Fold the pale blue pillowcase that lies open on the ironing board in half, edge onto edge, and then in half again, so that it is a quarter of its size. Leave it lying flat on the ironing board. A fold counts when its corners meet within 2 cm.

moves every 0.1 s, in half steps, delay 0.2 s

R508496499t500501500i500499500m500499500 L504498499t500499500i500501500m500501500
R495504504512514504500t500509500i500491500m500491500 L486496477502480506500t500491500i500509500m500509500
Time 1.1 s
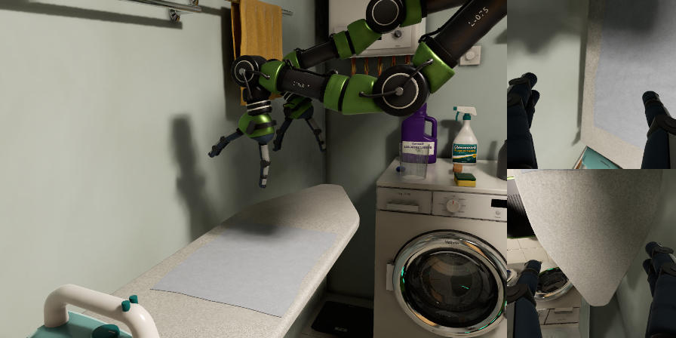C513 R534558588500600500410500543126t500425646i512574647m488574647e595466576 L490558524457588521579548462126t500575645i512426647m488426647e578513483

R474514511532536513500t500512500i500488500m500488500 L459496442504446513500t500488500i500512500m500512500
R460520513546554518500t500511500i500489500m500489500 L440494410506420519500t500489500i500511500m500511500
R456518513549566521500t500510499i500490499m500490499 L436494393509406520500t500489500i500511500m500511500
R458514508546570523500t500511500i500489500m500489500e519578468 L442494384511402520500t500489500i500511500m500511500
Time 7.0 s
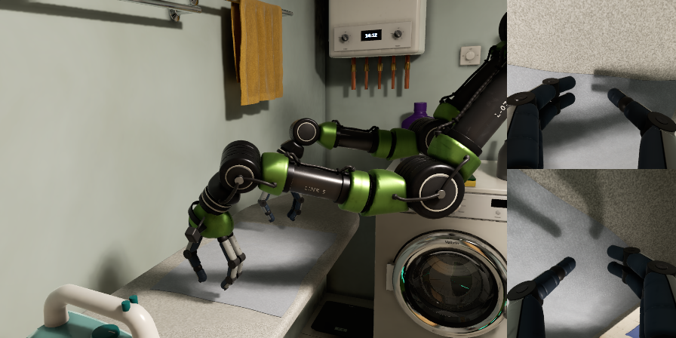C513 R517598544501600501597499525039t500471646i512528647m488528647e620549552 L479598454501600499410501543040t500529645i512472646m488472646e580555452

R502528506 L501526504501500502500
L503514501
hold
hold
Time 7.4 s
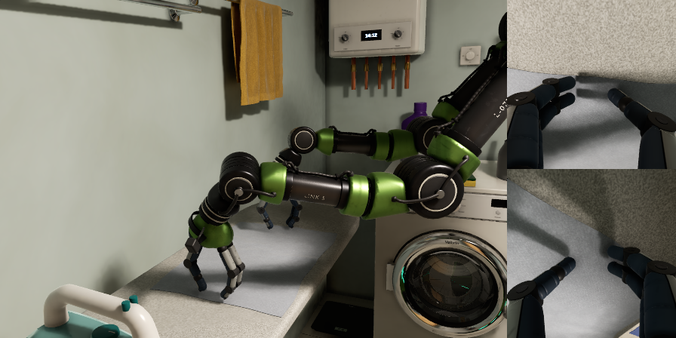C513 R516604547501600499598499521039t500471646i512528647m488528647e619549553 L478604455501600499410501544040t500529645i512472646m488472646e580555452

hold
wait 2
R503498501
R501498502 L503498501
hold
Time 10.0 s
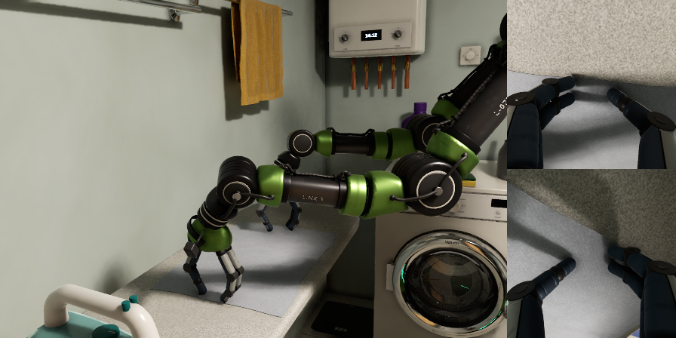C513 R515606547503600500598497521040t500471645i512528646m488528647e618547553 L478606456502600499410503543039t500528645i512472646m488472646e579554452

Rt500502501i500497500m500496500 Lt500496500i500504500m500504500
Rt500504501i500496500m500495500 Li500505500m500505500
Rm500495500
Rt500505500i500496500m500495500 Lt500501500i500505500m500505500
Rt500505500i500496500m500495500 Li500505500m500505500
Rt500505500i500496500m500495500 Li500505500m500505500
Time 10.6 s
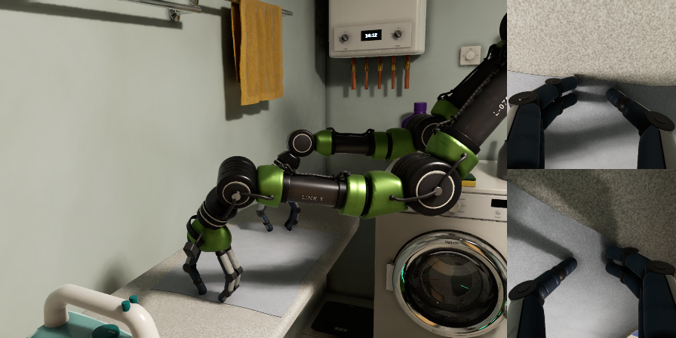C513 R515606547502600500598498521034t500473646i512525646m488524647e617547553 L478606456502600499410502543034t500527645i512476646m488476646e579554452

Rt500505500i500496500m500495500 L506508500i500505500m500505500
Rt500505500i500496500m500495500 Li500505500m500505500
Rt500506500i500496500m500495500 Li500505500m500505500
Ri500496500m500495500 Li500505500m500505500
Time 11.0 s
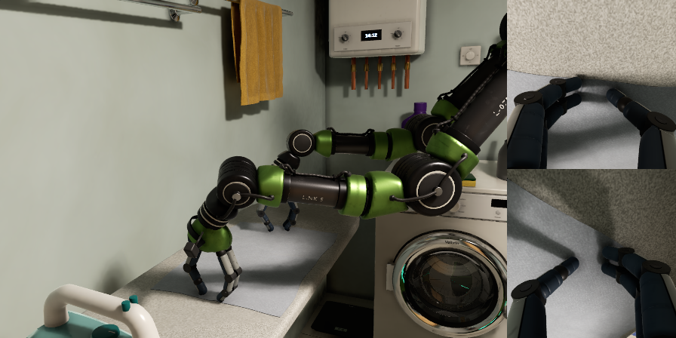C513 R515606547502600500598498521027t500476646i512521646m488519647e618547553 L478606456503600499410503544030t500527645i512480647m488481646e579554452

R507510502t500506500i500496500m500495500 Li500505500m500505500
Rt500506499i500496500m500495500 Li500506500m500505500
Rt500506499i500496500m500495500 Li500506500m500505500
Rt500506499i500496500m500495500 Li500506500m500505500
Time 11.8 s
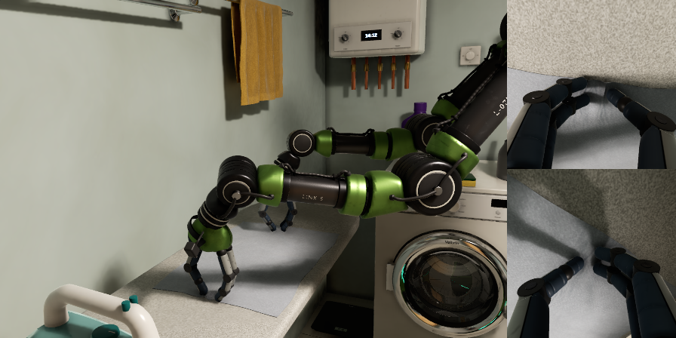C513 R515606546502600500598498521011t500482645i512512646m488508647e617547553 L478606456503600499410504543021t500528645i512486647m488492647e579554453

Rt500506499i500495500m500495499 Li500502499m500501499
Rt500506499i500495500 Lt500488497i500511496m500509495
Rt500506500i500495500 Lt500476491i500520491m500518490
Ri500495500 Lt500469486i500525488m500522487
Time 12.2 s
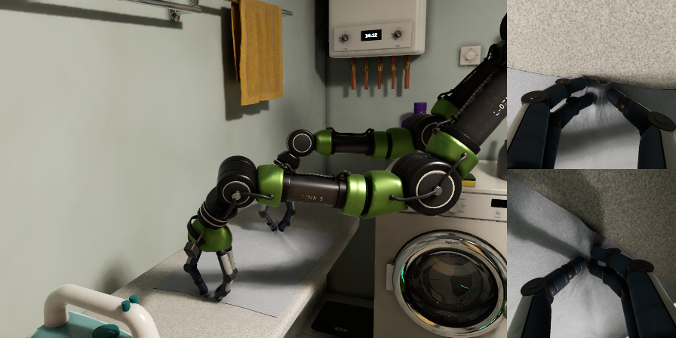C513 R515606546502600500598498521003t500485646i512507647m488502647e617547553 L478606456503600499410503544019t500527645i512486647m488496647e579554452

Rt500506500 Li500519491m500518490
Rt500507499 L504502501t500480490m500519489
Rt500507499 L504504501i500511495
Rt500508499 Lt500479490m500519489
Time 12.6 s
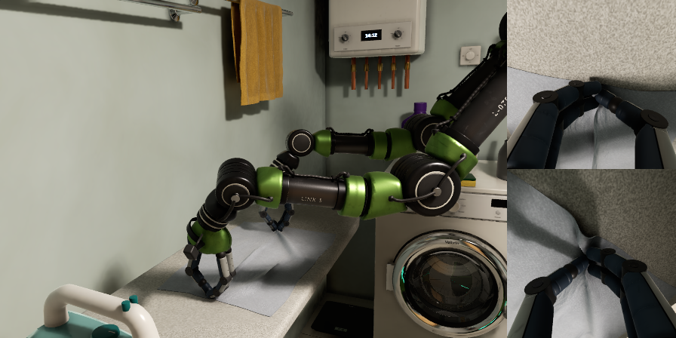C513 R514606546502600500598498521000t500488646i512502647m488501647e617547553 L478607456504600499410504544000t500513640i512503640m488504643e579554452

Rt500514493i500490495m500490495 L503506501i500511494
Rt500525485i500481489m500481489
Rt500533477i500474484m500473484 L503508501m500520488
Li500512494
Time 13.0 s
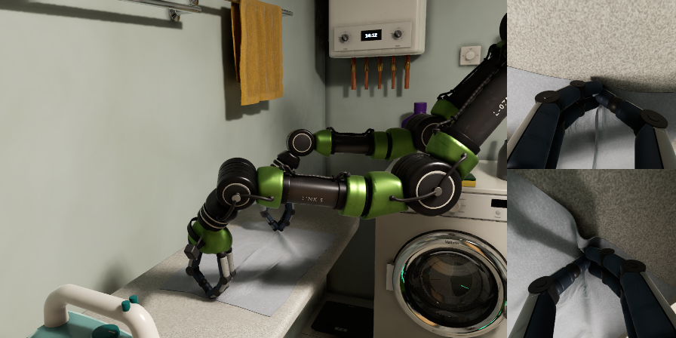C513 R515605546502600500598498521000t500490647i512501647m488502647e617547553 L478607456503600499410504543000t500513641i512504641m488504643e579554452

Rt500530480i500479486
Rt500529481i500480487
Lt500478489i500512493
hold
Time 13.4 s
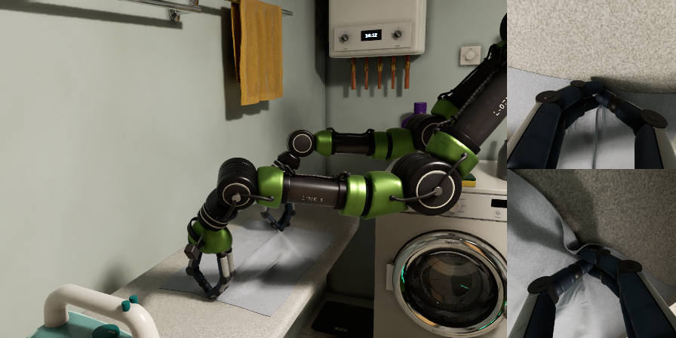C513 R515606546503600500598497521000t500494644i512495644m488500646e617547553 L478607456503600499410504543000t500514641i512504641m488504644e579554452

hold
R505502503 L504500501
R505498503 L504494501
hold
R505498503 L503494501
Li500513493
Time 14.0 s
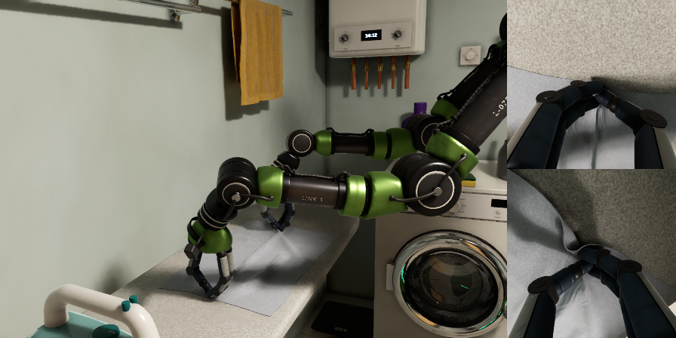C513 R515606546503600500598497521000t500494644i512495644m488500646e617547553 L478606456504600499410504543000t500514641i512504641m488504644e579554452

R505498503 Lt500477488
hold
hold
Li500513492
hold
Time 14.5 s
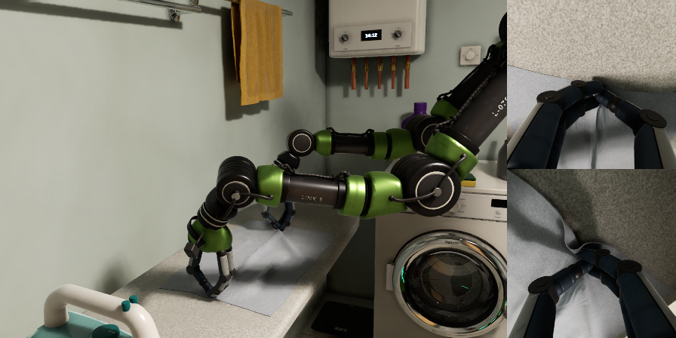C513 R515606547504600500598496521000t500495644i512495644m488501646e618547553 L478606456504600499410504543000t500513642i512504641m488504644e579554453

hold
Rt500523486i500487491m500481488 L502494499t500480491i500509495m500514491
R504498501t500505496i500505499m500499496 L502488499498498501500t500491498i500495501m500498498
R506498500t500487501i500521502m500516500 Lt500502503i500482505m500483502
R510498499501500502500t500482502i500525502m500518500 L503490501t500506503i500480504m500481502
R511498496t500482503m500520502 L501494502t500508504i500481504m500480503
R513500496499500503500t500491501m500512501 L501496502501500502500t500505502i500491502m500490502
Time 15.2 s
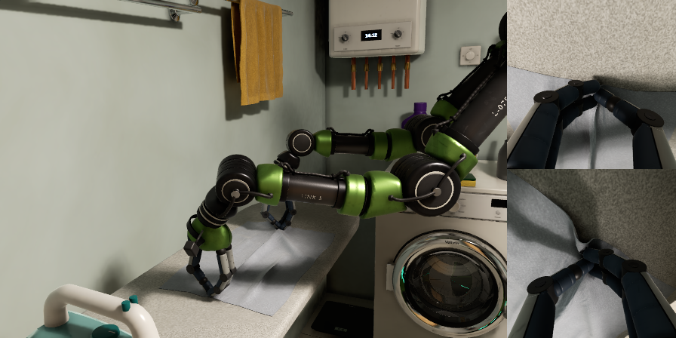C513 R516606547504600500598496521000t500494643i512501644m488503645e618547553 L478605455504600498410504543000t500511642i512498643m488499644e579554453

R513500496499500503500t500496501 Li500497501
R513500496m500502500 Li500501500m500501500
R511500496 L503498501501500502500
hold
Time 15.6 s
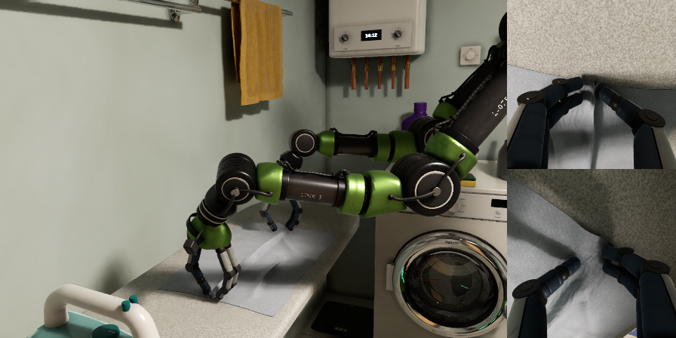C513 R517606546502600500598498521027t500477645i512521646m488521646e620549553 L478605456503600498410504543019t500518646i512482647m488482647e579554453

R506500500
Lt500499500
hold
hold
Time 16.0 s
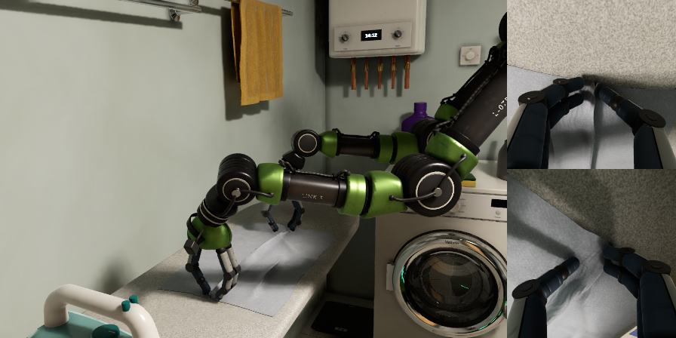C513 R518606545502600500598498521029t500476646i512522646m488522646e621550552 L478605456503600498410503543018t500518646i512483647m488483647e579554453

R504490501t500494499i500506500m500506500
R504480501t500492499i500507500m500507500
R504474499500498500500t500492499
R503476497501496502500t500497500
R506486494501494502500t500501500
R510494492500494500500
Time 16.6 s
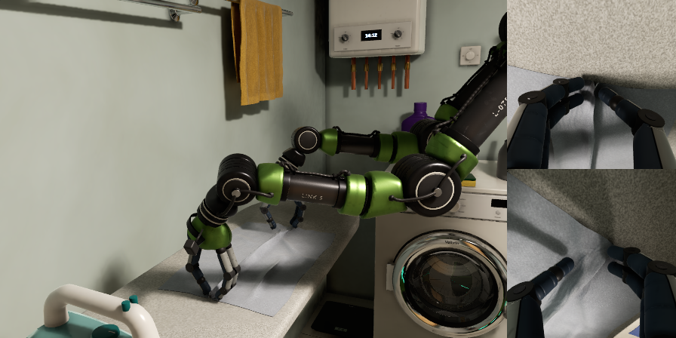C513 R518603545502600500598498521043t500468645i512528646m488528647e621550552 L478605456503600498410503543017t500518646i512483647m488483647e579555453

hold
hold
hold
hold
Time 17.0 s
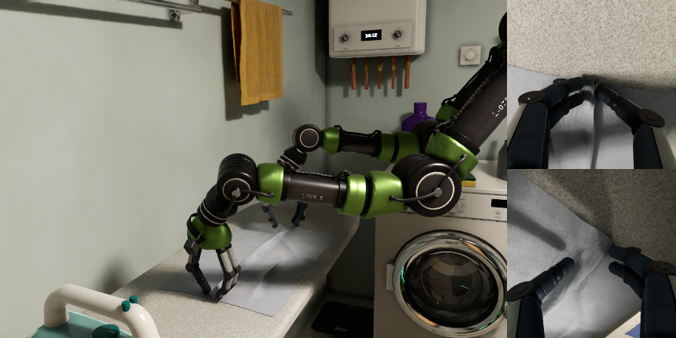C513 R519602544502600500597498524042t500470645i512529646m488529647e622551552 L478605456503600498410503543017t500518646i512483647m488483647e579555453

R501506502502500493500
R501512502504500486500
R501516502506500479500
R501514502506500479500
R499508504503500484500
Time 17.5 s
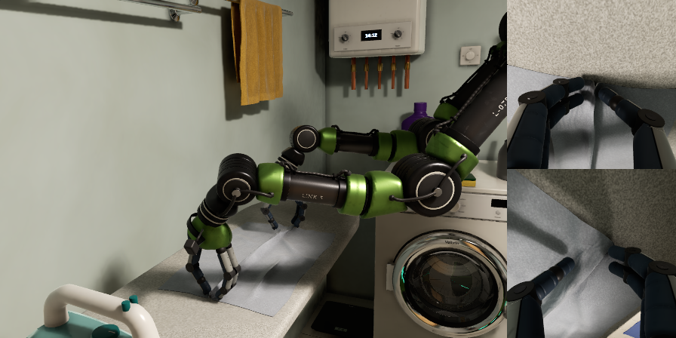C513 R519604544506600501597493524042t500470645i512529646m488529647e620549552 L478605456503600498410503543017t500518646i512483647m488483647e579555453

R497504505
R496502506
R492502509t500499501
R491502510
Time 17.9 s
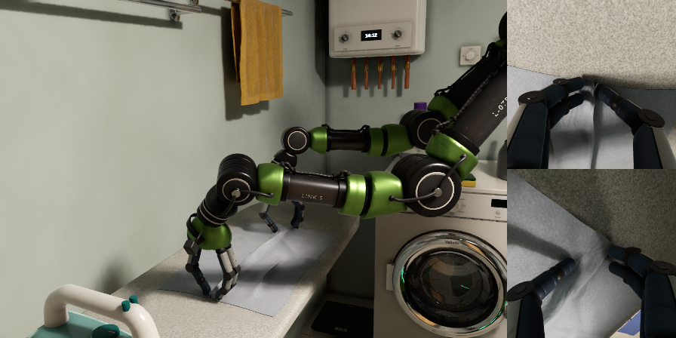C513 R518605545515599503596485524041t500471645i512529646m488529647e614543551 L478605456503600498410503543017t500518646i512483647m488483647e579555453

R489500510t500497501
R490502508t500497501 L501498502
R492500507t500496501
Rt500495501
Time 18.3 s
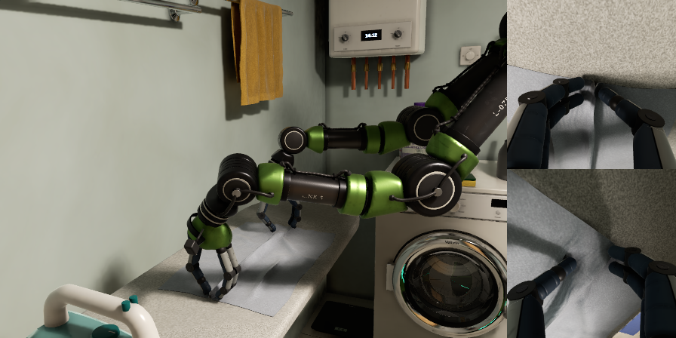C513 R517605546515599503596485524039t500472645i512529646m488529647e612541552 L478605456503600498410503543017t500518646i512483647m488483647e579554453

R501498504
R505492503498500507500t500495501
R509488501497500516500t500495501
R514488497494500521500
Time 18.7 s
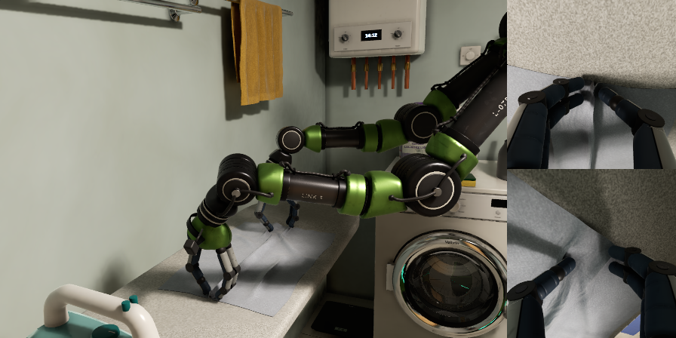C513 R515605546515599503596485524041t500470645i512529646m488529647e611539552 L478605456503600498410503543017t500518646i512483647m488483647e579554453

R517490494495500523500t500501500
R515494495t500503499
R509498497499500509500
hold
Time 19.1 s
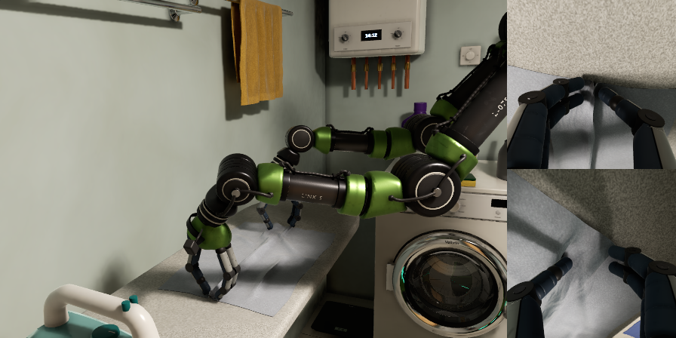C513 R517603546504600501597496524044t500467646i512529646m488529647e617547553 L478605456503600498410503543017t500518646i512483647m488483647e579555453

R503498501
hold
hold
hold
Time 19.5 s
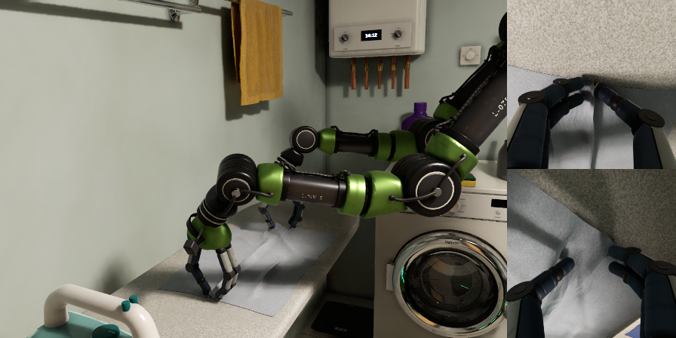C513 R517603545502600501597498524042t500470645i512529646m488529647e620549552 L478605456503600498410503543017t500518646i512483647m488483647e579554453

R504498501
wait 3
R503502497 L504498501
R504504492 L506498500
R504510492 L506500500
R503512495 L506502500
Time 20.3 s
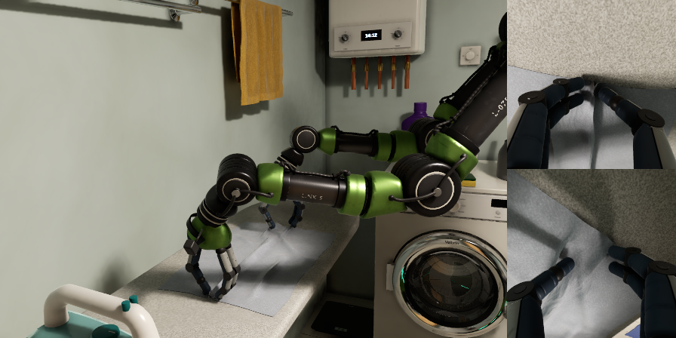C513 R517603545502600501597498524042t500470645i512529646m488529647e620549552 L478605456503600498410503543017t500518646i512483647m488483647e579554453

R502510499 L504504501
hold
hold
hold
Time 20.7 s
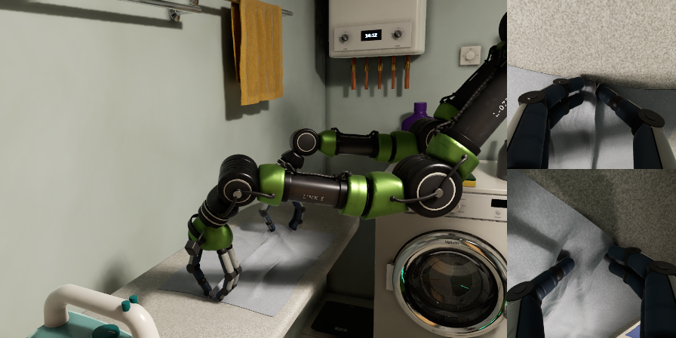C513 R517605544502600501597498524042t500470645i512529646m488529647e620549552 L478605456503600498410503543017t500518646i512483647m488483647e580555453

Lt500501500
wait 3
Lt500501500
hold
hold
R503500501 Lt500501500
R503502501 L502502499
R503506501 L502504499
R503508501 L503506501
hold
Rt500500501i500500501 L503506501
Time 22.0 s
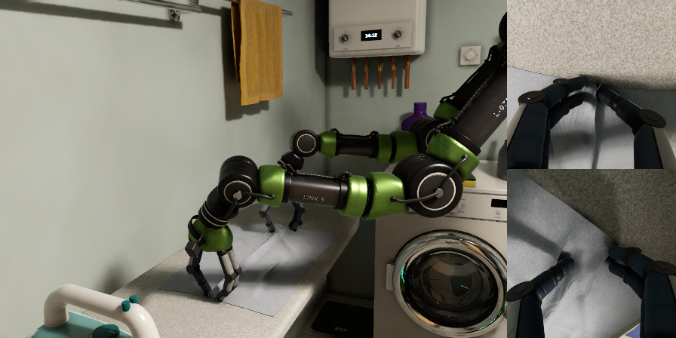C513 R517606544502600500597498524042t500470645i512529646m488529647e620549552 L478606456502600499410503543017t500518645i512483647m488483647e580555453

Lt500502501
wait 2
Lm500500499
Rt500504500i500496500m500496500 Lt500498501i500505500m500505500
Rt500505500i500495500m500495500 Lt500497501i500506500
Rt500505500 Lt500496501m500505500
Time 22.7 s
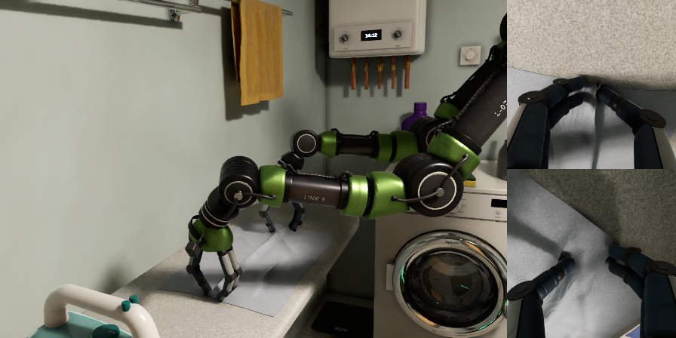C513 R517606544501600500597499524041t500471646i512529647m488529647e620549552 L478606456502600499410502543017t500517645i512483647m488483647e579555453

Rt500505500i500495500m500495500 Lt500495500i500506500m500506500
Rt500506500i500494500m500495500 L506508498t500500499i500506500m500506500
Rm500495500 Lt500501500i500506500m500505500
Rt500506500i500494500m500495500 Li500506500m500506500
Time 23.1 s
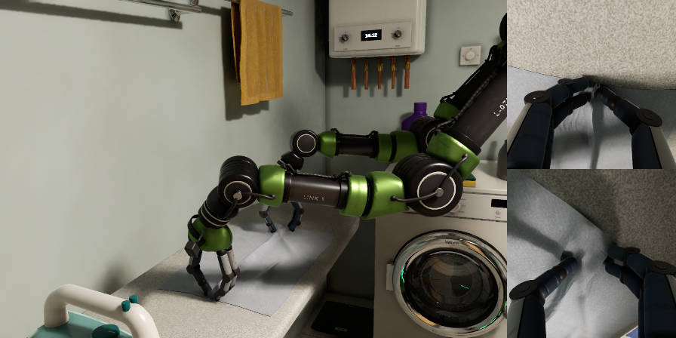C513 R517606544501600500597499524035t500474646i512528647m488524646e620549552 L478606456501600499410502543009t500515646i512489647m488489647e579555453

R505506503t500506500i500494500m500495500 Li500506499m500506499
Rt500506499m500495500 Li500507499m500506499
R504508501t500501499i500494499m500495500 Lt500494498i500506498m500505498
Ri500494499m500495500 Lt500482492i500513493m500513493
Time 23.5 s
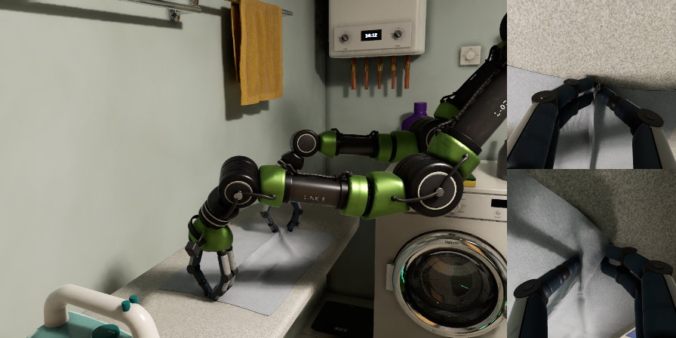C513 R517606544501600501597499524026t500478646i512524647m488518647e620549552 L478606456502600499410502543004t500516645i512494647m488495647e579555453

Ri500499500m500495500 Lt500471484i500520487m500520488
Rm500495500 Lt500470482i500521486m500522486
Rm500495500 Lm500521487
R503506501498500501500t500499500m500495500 Lt500472483
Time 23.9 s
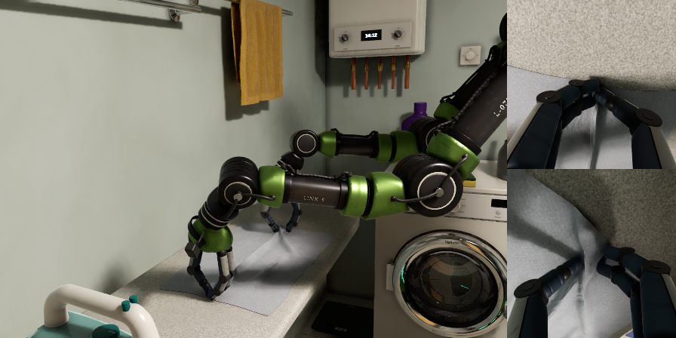C513 R517606544502600501597498524021t500479645i512522647m488513647e620549552 L478606456502600499410502543000t500512644i512500645m488500645e579555453

Rm500495500 L504506499i500520488
Rm500494499
R503508501m500496499 L504508499
Rt500512496i500491497m500490495
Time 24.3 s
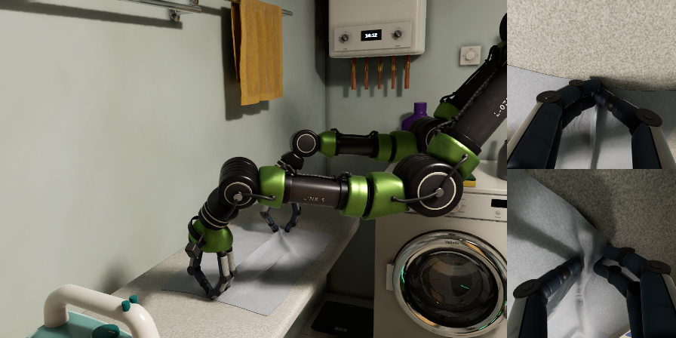C513 R517606544502600500597498524020t500478645i512522647m488509647e620549552 L478606456502600499410502543000t500511643i512501644m488500645e579555453

Rt500524490i500482494m500482491
R503506501t500531483i500475489m500477486
Rt500523487i500479491m500481489
R502502499t500520489i500487495m500479489
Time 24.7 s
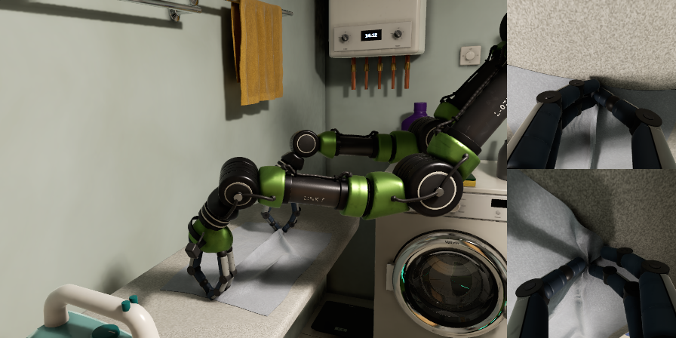C513 R517606544502600500597498524003t500488642i512516644m488500644e620549552 L478606456502600499410502543000t500511643i512501644m488500645e579555453

Ri500492498
Ri500492497
Rt500519489i500491496m500478487
Rt500520489m500477487
hold
Ri500491496
R502498499 L504500501
R502488499i500490495 L507490502
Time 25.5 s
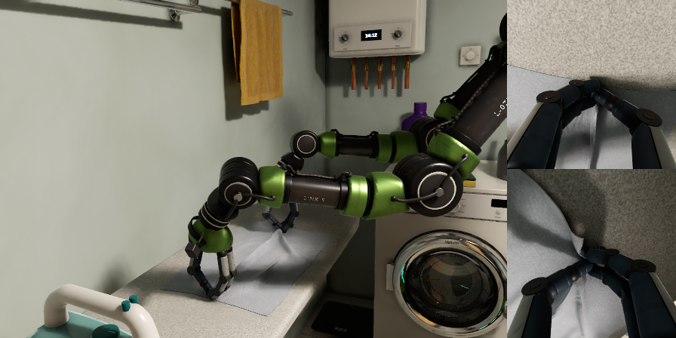C513 R517606544501600500597499524000t500493640i512503641m488501645e620549552 L478606456502600499410502543000t500511643i512501644m488500645e579555453

R501478497t500520488m500476486 L508478504
R501468496 L506466504
R503462495t500521488 L506460506
R503464497 L506464506
R501472497i500489495 L506472504
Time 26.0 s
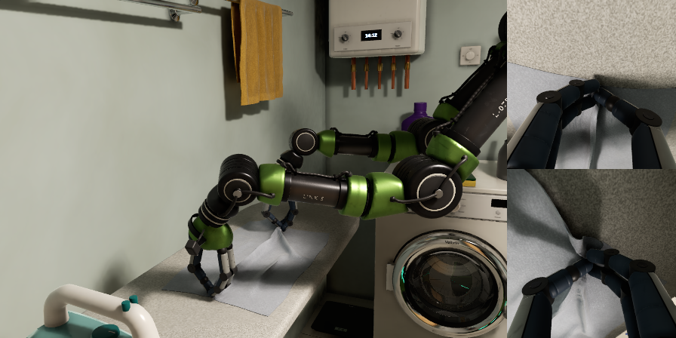C513 R517604544502600500597498524000t500493640i512503641m488501645e620549552 L478604456502600498410503543000t500511643i512501644m488500645e580555453

R502484499
hold
Rm500475485
hold
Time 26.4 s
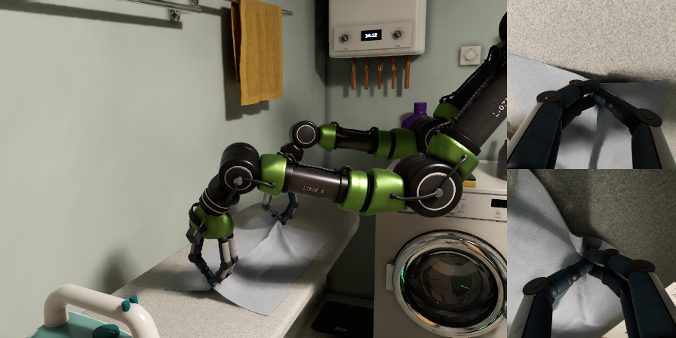C513 R517599543502600500597498524000t500493641i512503641m488501646e619549552 L479599457502600498410503543000t500511643i512501644m488500645e580555453

hold
Ri500489494 L504514499
L503530495
L502540493
L503536495
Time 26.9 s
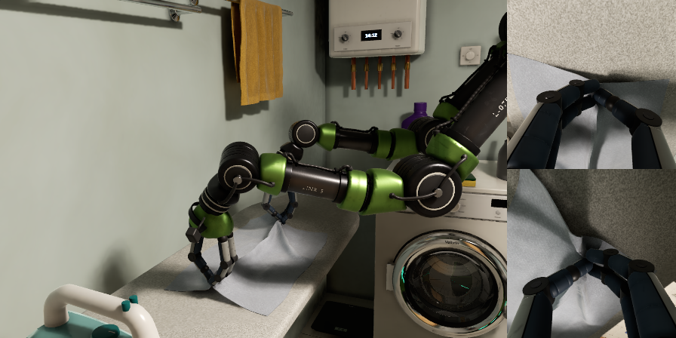C513 R517599543502600500597498524000t500493641i512502641m488501646e620549552 L479600457502600498410503543000t500511643i512501644m488500645e580555453

L501522497
L504510499
hold
hold
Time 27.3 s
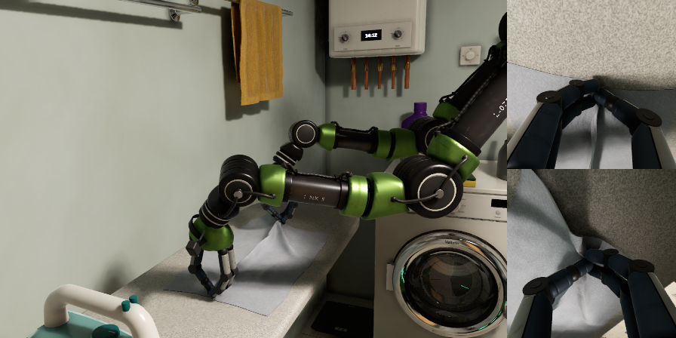C513 R517599543502600500597498524000t500493641i512502641m488501646e619549552 L479606456503600498410503543000t500511643i512501644m488500645e580555453

hold
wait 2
L501498502t500476486i500516490m500517489
L499498503t500491495i500499497m500501497
L497498503t500509501i500482501m500481501
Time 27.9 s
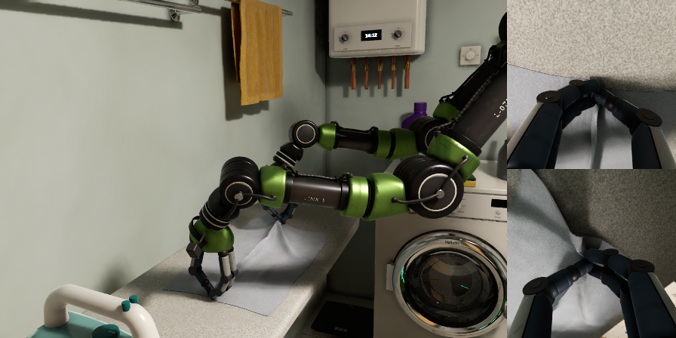C513 R517599543502600500597498524000t500493641i512502641m488501646e619549552 L479606455502600498410503543000t500511643i512501644m488500645e580555453

L495498504t500517502i500476502m500475502
L494496506t500520504i500473503m500475503
L494498506t500517503i500484502m500486501
L492500507t500513502i500493501m500495500
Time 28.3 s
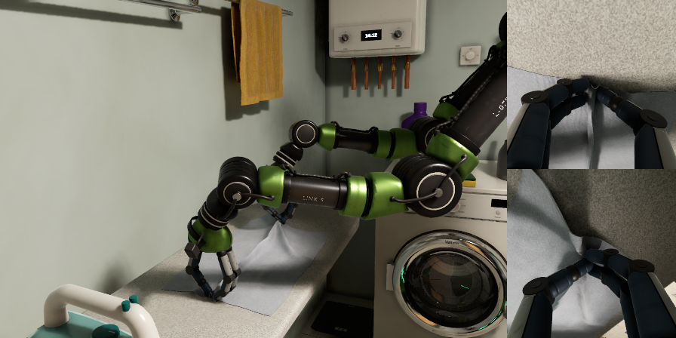C513 R517599543502600500597498524000t500493641i512502641m488501646e619549552 L478606456502600498410503543019t500519644i512484645m488482646e579555453

L492502507i500499500
L492502507t500507501
L492502507t500503501i500501500m500501500
L492502507t500493499i500506499m500505499
